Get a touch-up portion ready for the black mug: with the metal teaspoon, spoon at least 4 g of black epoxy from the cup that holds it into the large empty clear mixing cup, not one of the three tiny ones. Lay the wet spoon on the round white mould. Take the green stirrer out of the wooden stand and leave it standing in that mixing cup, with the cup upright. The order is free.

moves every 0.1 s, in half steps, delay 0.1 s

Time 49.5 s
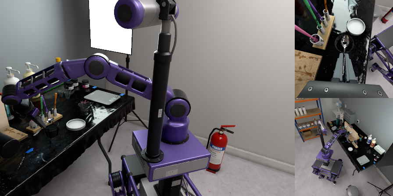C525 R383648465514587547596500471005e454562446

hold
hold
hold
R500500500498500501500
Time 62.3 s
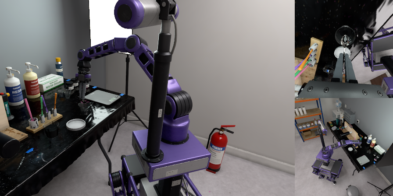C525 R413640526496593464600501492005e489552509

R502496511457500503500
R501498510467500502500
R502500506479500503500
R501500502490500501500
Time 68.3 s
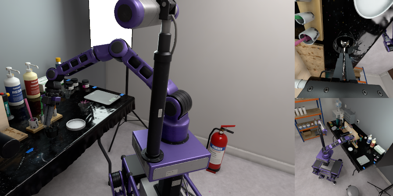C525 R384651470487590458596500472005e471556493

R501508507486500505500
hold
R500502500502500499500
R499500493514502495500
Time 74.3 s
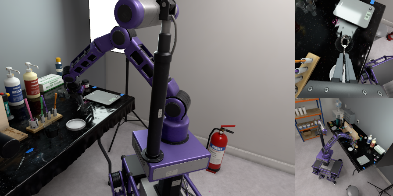C525 R412645524504588547600500491005e476537473

hold
hold
hold
hold
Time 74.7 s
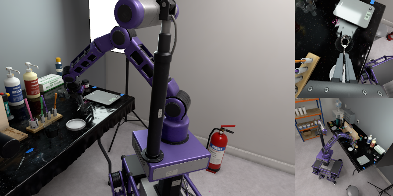C525 R412645524504588547600500491005e476537473

hold
hold
hold
hold
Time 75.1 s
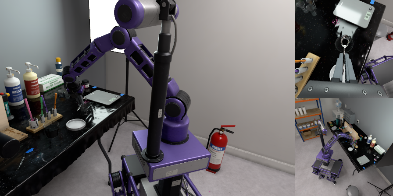C525 R412645524504588547600500491005e476537473

R500498500494500500500
R500496500486500502500
R500492500473500502500
R502490499460500503500
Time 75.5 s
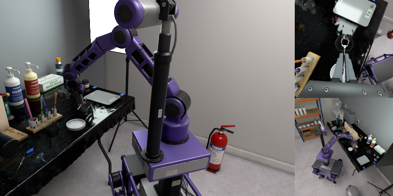C525 R412645524504591541600500491005e477536475

R501488502456500504500
R500488503453500504500
R500488503451500505500
R500488506449500505500
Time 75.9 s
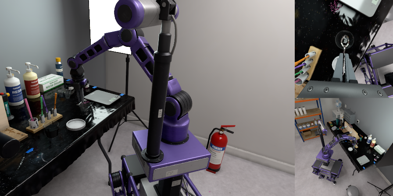C525 R412642524501600509600500491005e484538489

R501488507449500505500
R501490510449500505500
R502490511451500505500
R503494513454500505500
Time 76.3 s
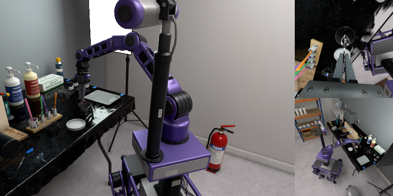C525 R412640526497596472600500491005e488548505

R503496513456500504500
R501496513457500503500
R499498508467500502500
R502500506480500501500
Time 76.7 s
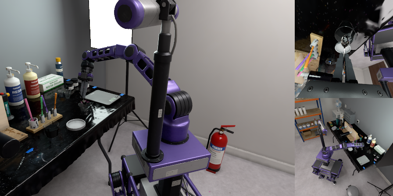C525 R413639528495582443600500491005e487565516

R503500503490500501500
hold
hold
hold
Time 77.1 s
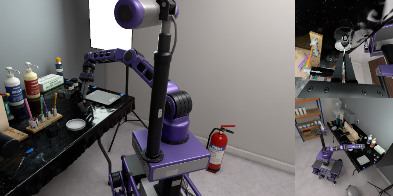C525 R413639529494578437600500491005e486572518

hold
hold
hold
hold
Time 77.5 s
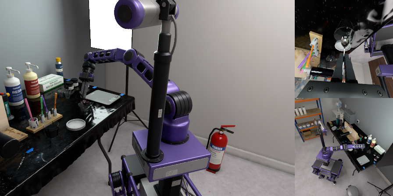C525 R413639529494578438600500491005e486572518

hold
hold
hold
hold
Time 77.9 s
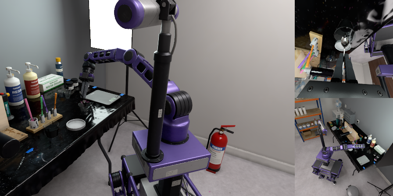C525 R413639529494578438600500491005e486572518

hold
hold
hold
hold
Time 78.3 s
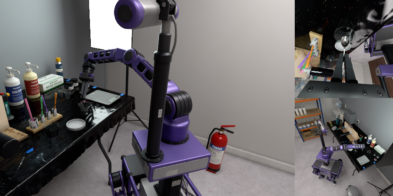C525 R413639529494578438600500491005e486572518

hold
R499500496507500499500
R499502493520500499500
R496502490534500497500
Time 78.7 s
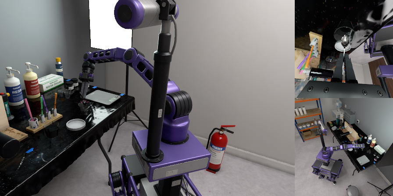C525 R413639528495580441600500491005e486570518

R497502487544500496500
R497506484554500495500
R498508483561500494500
R499510480561496497500
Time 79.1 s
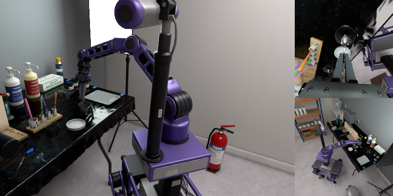C525 R412640525498596472600500491005e488552508

R499508474557490498500
R500508457545480500500
R500506439534470502500
R501504422527458503500
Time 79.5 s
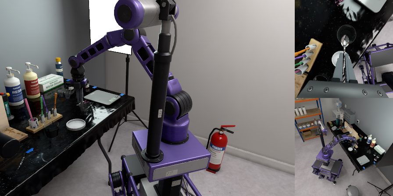C525 R412642518498600510600501503005e486537490

R500504412521450503500
R501512416515452502500
R500520431513460502500
R499532453508472501500
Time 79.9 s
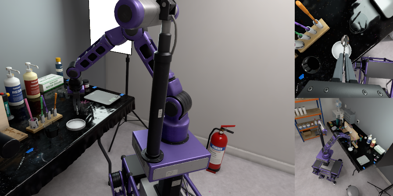C525 R413644500490597523593501537005e488529478

R500542476504486502500e480508483
R501540492501494502500
R500526497
R501514502
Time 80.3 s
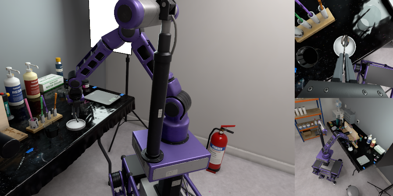C525 R413652495487596525589500546005e484530474

hold
R500500500
hold
hold
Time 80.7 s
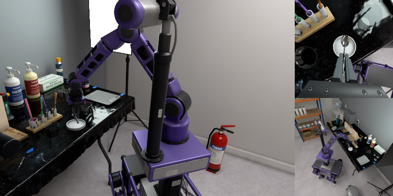C525 R413653496487596525589500546005e483531474

hold
hold
R500506500
R500514500
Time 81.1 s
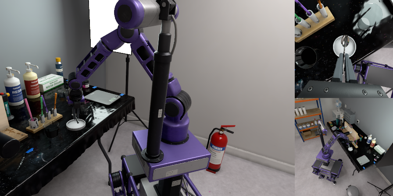C525 R413653496487596525589500546005e483531474

R500526500503500500500
R502536499505502503500
R502538499505502503500
R502534499
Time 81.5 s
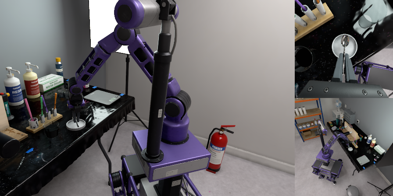C525 R413660495486595527589500545005e480533473

R500528500503500500500
R500522500
R500514500
R500508500
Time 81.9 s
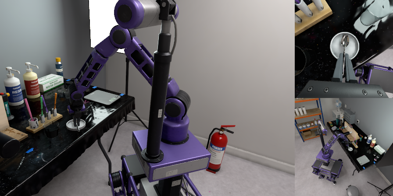C525 R413665496486595529589500545005e476536471

hold
R500502500500500500512
hold
hold
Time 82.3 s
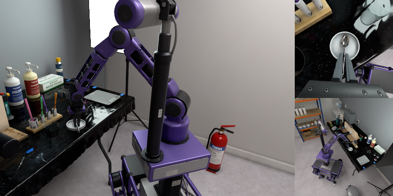C525 R413666495486595529589500545014e475537471

hold
hold
hold
R500490500
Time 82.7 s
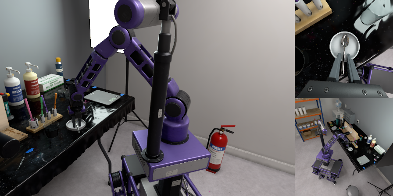C525 R413666496486595529589500545017e475537471

R500476500
R500458500
R498442501
R491426502501502502500
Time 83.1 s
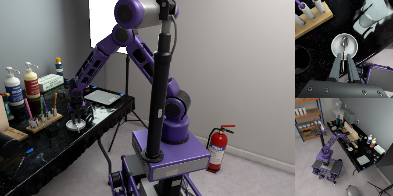C525 R413659495486595529589500545017e478534471

R481414503501504502500
R468406506504506502500
R454406508507508502500
R440404510508510503500
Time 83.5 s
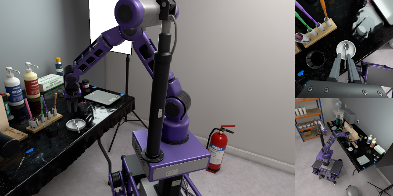C525 R408640497485594531591500542017e486528470

R428404512508512503527
R422416515508512503500
R415436516507508502500
R407460518504506502500
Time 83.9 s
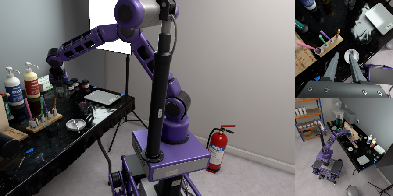C525 R392621499486591538594500535040e483529469

R401480517
R407494518
R419500517
R441500512
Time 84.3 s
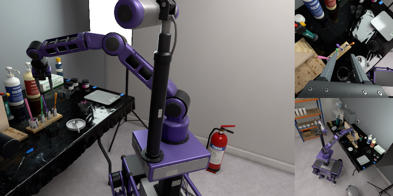C525 R371617503487591539594500533044e468544470

R464500507
R483498504
R494500502501500502500
hold
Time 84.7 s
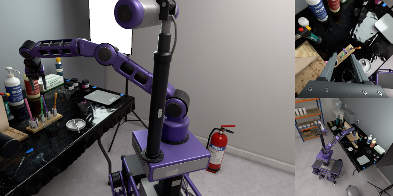C525 R365617504486591539594500533044e460555469

hold
R498506501500498503483
R500514503498496504500
R500526506497492505500
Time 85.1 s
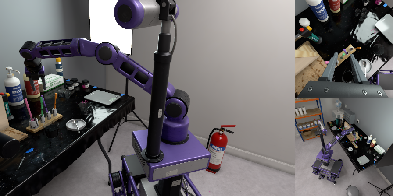C525 R364618504485591539594501534032e461555469

R497536505497488508500
R497540505497486508500
R498540501497488508500
R499538498
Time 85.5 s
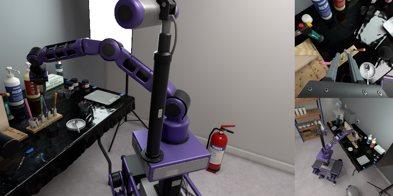C525 R364626506477591535590507542027e464551473

R499530498500498503500
R499526496
R502522496
R499518496
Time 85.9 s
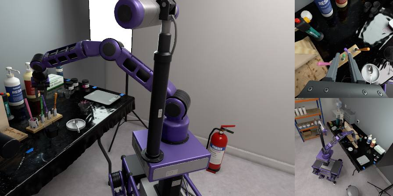C525 R364632505474590535590509544027e464551474

R499512498
hold
hold
R500500500500500500473
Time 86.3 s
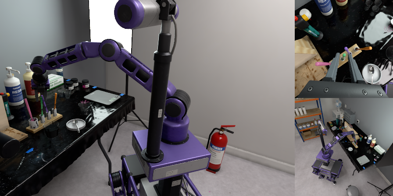C525 R364634505474590535590509544027e464552474

hold
hold
hold
hold
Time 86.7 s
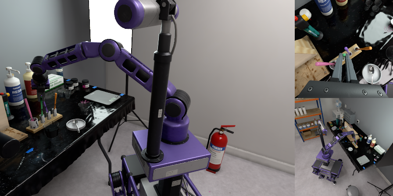C525 R364634505474590535590509544008e464552474

hold
R500490500
R501476502
R501460504
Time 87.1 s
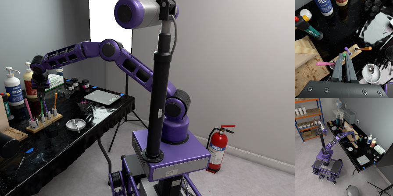C525 R364633505474590535590509544008e464552474

R501446504
R502432506
R508426506500502500500
R523438512497506503500
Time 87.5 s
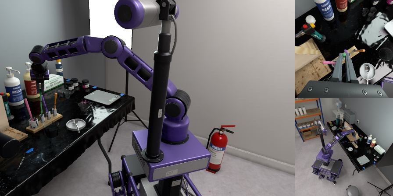C525 R364620506474590535590509543008e466548474

R544456517494510505500
R568478526492514509500
R587496530491520511500
R596506533491522511500
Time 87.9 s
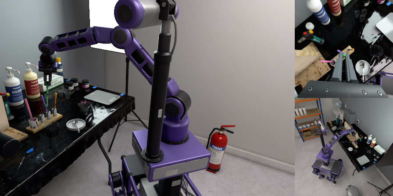C525 R376612510472590533592516535008e476538475

R593508533489520512500
R591510537489522512500
R592510545489524512500
R583510552489522512500
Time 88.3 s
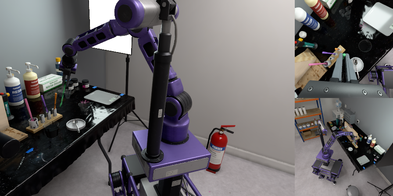C525 R397614518469590532595527517008e493525476

R577510560489522512500
R572514567489522512500
R570514574489522512500
R565512571489522512500
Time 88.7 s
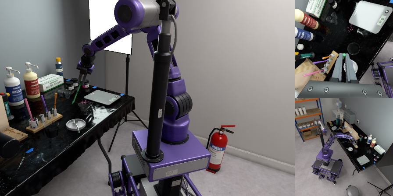C525 R413617532465589530593537499008e504520478

R557510559492520512500e527494513
R542508543494514508500e519496507
R528506529497510505500
R513504515
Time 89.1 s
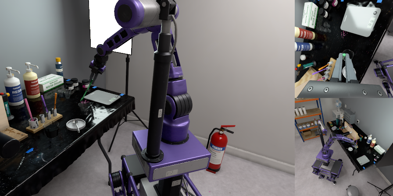C525 R424619543462588529589543485008e511519482

R504500505
hold
hold
R500510500498500501500
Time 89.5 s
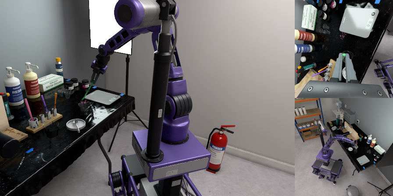C525 R426619544462588530588544483008e511519482

R500524500
R500540500
R499552498
R500558500
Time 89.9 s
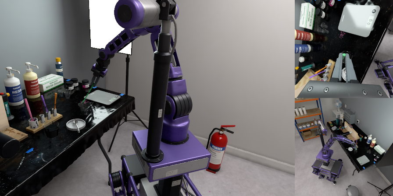C525 R425626544462588529588544483008e510520484

R500558500
R500548500
R500536500
R502526499
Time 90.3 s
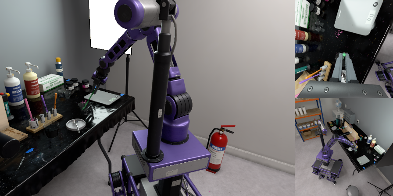C525 R426637544462588529588544483008e505524488

R500518500
R500514500
R500510500
hold
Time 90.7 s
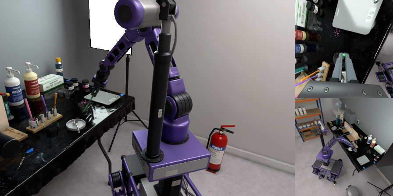C525 R426641544462588529588544483008e503526489

R500500500500500500540
R500500500500500500540
R500500500500500500538
hold
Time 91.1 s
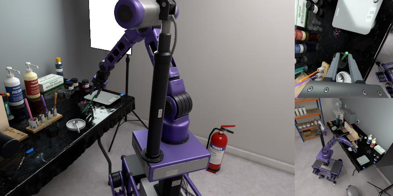C525 R426641544462588529588544483034e503526489

hold
hold
hold
hold
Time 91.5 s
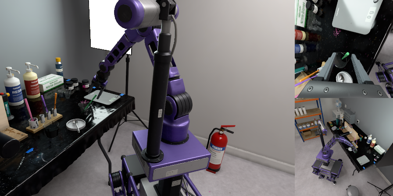C525 R426641544462588529588544483050e503526489

hold
hold
hold
hold
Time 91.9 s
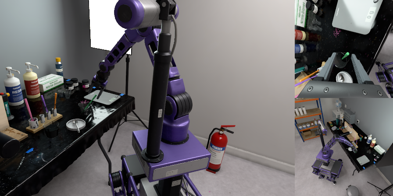C525 R426641544462588529588544483050e503526489

R503492500
R507482499
R517466498
R526454499
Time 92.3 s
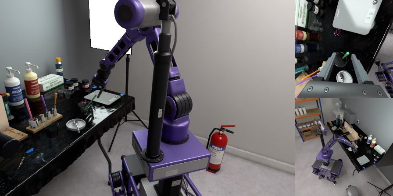C525 R427639544462588529588544483050e504525488

R532446491
R537442484
R543438476
R544438472499500498520
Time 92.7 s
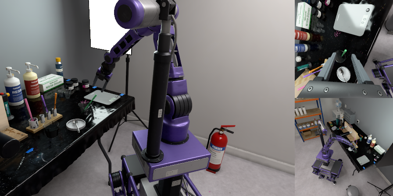C525 R434626542462587530588544483050e514519483

R534454475
R521472484
R510488494500500500500
R503496497
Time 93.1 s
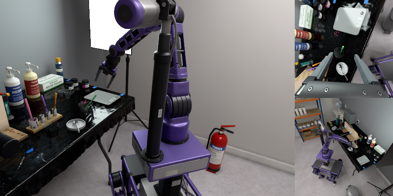C525 R441618537462588530588544483070e522514474

hold
hold
hold
hold
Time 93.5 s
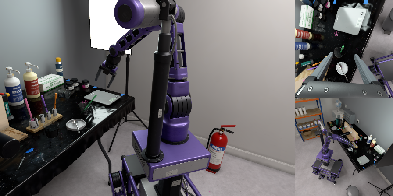C525 R441617537462588530588544483070e523513473

hold
hold
hold
hold
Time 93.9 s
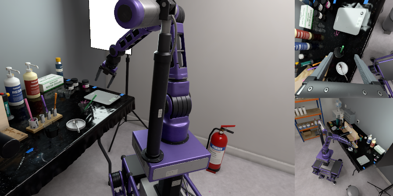C525 R441618537462588530588544483070e523513473

hold
hold
hold
hold
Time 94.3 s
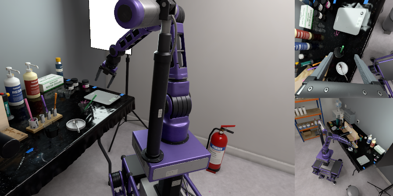C525 R441618537462588530588544483070e523513473

hold
hold
hold
hold
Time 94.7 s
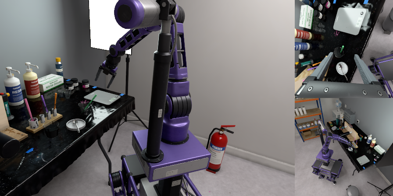C525 R441618537462588530588544483070e523513473

done
